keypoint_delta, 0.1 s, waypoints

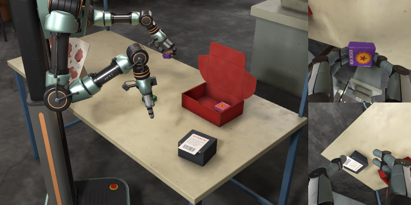R -35 827 1296, 17 99 1, -10 0 100, 60, tips 0 -39 145, 12 38 146, -12 38 146. L 57 906 1982, 49 87 5, -63 32 71, 50, tips 0 37 145, 12 -30 147, -12 -31 146. Base. Camera 1048, -1 52 85, 100 3 0

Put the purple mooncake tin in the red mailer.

R499500499501500497500499506t500500500i500500500m500500500 L499499500510496489491505510t500483496i500514497m500514497 B515415436
